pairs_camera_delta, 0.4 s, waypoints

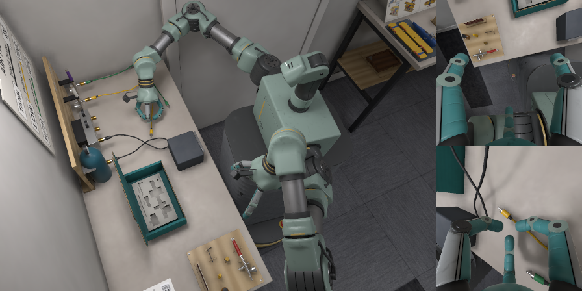R -285 -105 1309, -1 87 49, -10 -49 87, 23, tips 0 -20 133, 17 10 133, -17 10 132. L 101 123 888, -22 50 84, -65 -71 25, 142, tips 0 82 147, 71 -41 147, -71 -41 147. Base. Camera 1166, 6 -47 -88

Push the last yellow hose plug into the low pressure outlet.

R: position x=+0 y=+35 z=+12 thumb thumb_x=+0 thumb_y=+1 thumb_z=+1 index index_x=+0 index_y=+0 index_z=+0 middle middle_x=+0 middle_y=+0 middle_z=+0 | L: position x=+0 y=+0 z=+0 | base forward=+0 left=+0 turn_left=+0.0
